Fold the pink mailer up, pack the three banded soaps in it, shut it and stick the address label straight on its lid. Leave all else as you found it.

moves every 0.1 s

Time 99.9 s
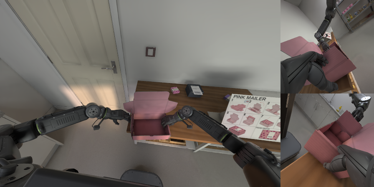C546 R550664323499600501400499496005t513542603i518559605m503560605r490560602l477571592e603600262 L476636317522597502403522487060t512497604i518425605m504424605r489424602l476422591e385581272 E507546

L509496503
hold
hold
Lm499500500
hold
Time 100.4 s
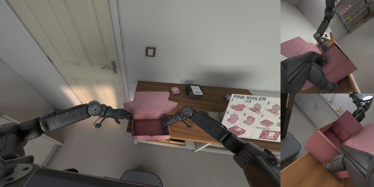C546 R550664323499600501400499496005t513542603i518559605m503560605r490560602l477571592e603600262 L476635318522598502403522488060t512497604i518425605m503425605r489424602l476422591e387582274 E507546

hold
L502500500
hold
hold
L501500500m501499500
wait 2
L515502501500502504500
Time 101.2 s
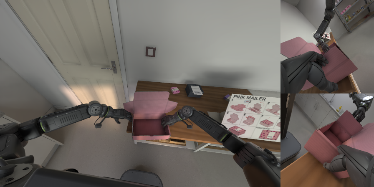C546 R550664323499600501400499496005t513542603i518559605m503560605r490560602l477571592e603600262 L477635318522598502403522488060t512497604i518425605m504425605r489424602l476422591e387582274 E507546

L529506503500505507500
L539511503499505510500
L540516503499503511500m500499501
L533523501500501512500
